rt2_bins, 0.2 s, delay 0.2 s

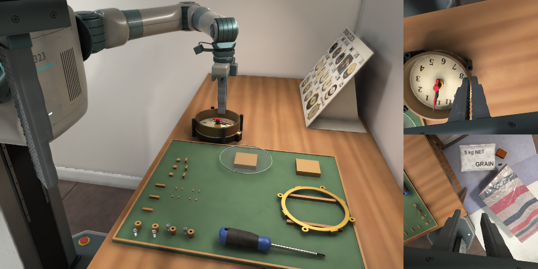R 429 -490 347, 0 1 -100, -57 -82 -1, 40. L 481 324 61, 0 0 -100, 4 100 0, 5. Base. Camera 626 -665 508, -19 86 -48, 98 21 0

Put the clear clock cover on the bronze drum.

0 134 157 116 128 128 146 95 128 128 134 128 128 128 215 128 128 128
